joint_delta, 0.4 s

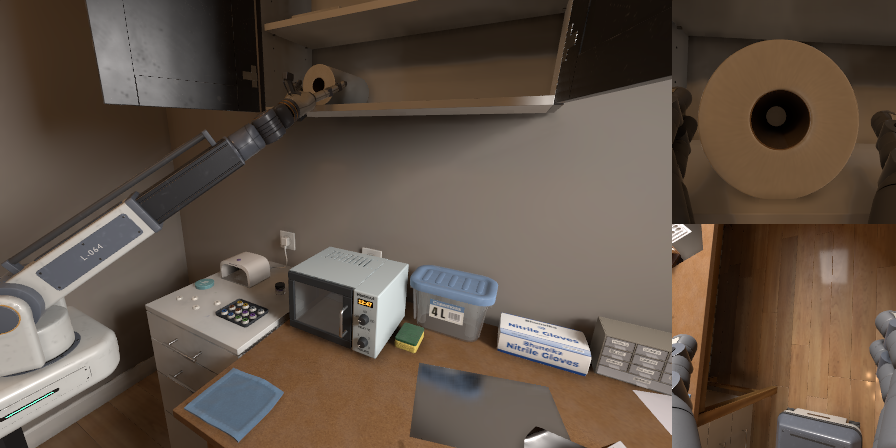R joints 13 116 124 30 -86 84, 661 -185 332, 54 38 -75, 11 -92 -39, 126, tips 0 -75 146, 12 74 147, -12 74 147. L joints 55 123 210 -90 -29 161, 361 818 740, 3 88 48, 100 -2 -2, 126, tips 0 75 145, 12 -74 146, -12 -74 146. Torso joints 522. Camera 896 2 612, -48 83 -28, 86 51 1

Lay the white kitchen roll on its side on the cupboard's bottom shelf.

L440511424486450478500t500500500i500500500m500501500
